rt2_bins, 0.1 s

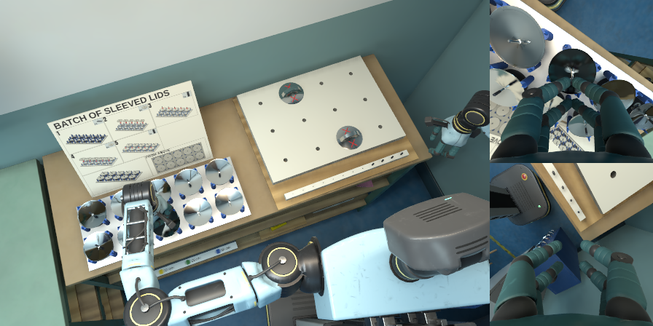R 398 -299 1006, 0 0 -100, 94 -35 0, 25, tips 18 -21 131, 19 21 131, -19 21 131, -19 -21 131. L 291 550 914, 0 -1 -100, -70 71 -1, 0, tips 19 8 131, 19 -8 131, -19 -4 130, -19 6 130. Base. Camera 0 321 2057, 35 -4 -93, -10 -99 0

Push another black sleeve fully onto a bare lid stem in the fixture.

0 128 128 128 128 128 128 197 128 128 128 128 128 128 128 128 128 128 128 128 128 128 128 128 128 128 255 128 128 128 128 128 128 128 128 128 128 128 128 128 128 128
